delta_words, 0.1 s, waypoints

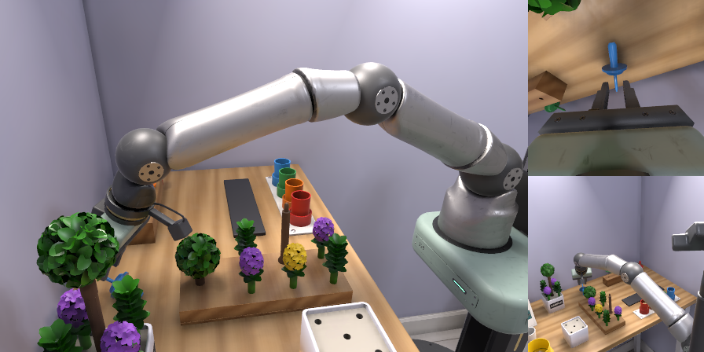R -252 400 492, -41 91 8, -19 0 -98, 25. Base. Camera 462, 1 43 90, 100 -1 0

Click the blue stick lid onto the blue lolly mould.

R left 3 down 23 tipaway 0 B500499500
